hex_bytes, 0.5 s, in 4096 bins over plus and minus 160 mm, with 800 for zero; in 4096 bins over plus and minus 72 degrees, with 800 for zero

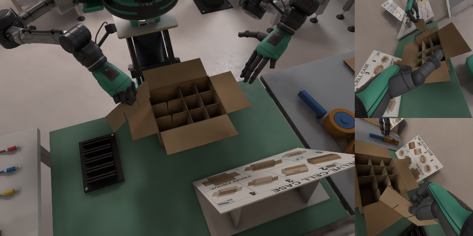R -161 586 431, 5 100 -3, 82 -6 -57, 0, tips 15 40 125, 24 54 125, 6 53 126, -10 43 56, -22 42 51. L 269 594 570, -1 100 1, 74 0 68, 66, tips 115 -41 51, 23 -120 117, 4 -123 122, -14 -121 116, -17 -40 55. Base. Camera 812, -1 85 52, 100 1 0

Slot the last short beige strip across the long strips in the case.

B3CA958387F38235DBFFF800800800800800800800800800800800800800800800800800800800800800507800800800800800800800800800800800800800800800800800800
